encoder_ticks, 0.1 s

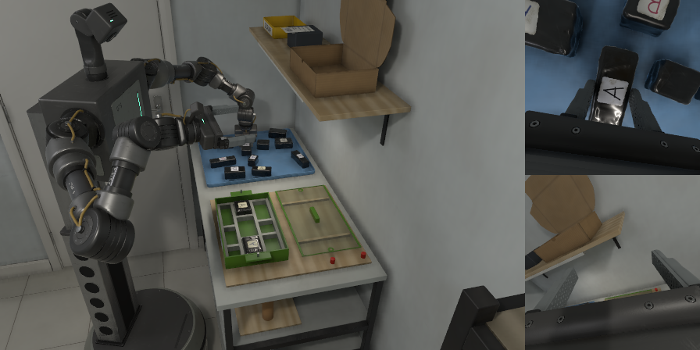R joints 73 55 -33 141 -61 -34 -41, 536 -200 1435, 84 53 -7, 50 -82 -27, 110. L joints 58 67 -94 66 -57 -14 11, 385 697 869, -6 29 -96, 98 19 -1, 51. Torso joints 893. Base. Camera 719 -1170 1919, -11 83 -55, 99 13 0
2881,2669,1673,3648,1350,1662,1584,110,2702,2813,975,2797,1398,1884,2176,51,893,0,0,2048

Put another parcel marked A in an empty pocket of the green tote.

2881,2670,1673,3649,1350,1663,1585,110,2728,2843,984,2848,1367,1867,2171,42,893,0,0,2048
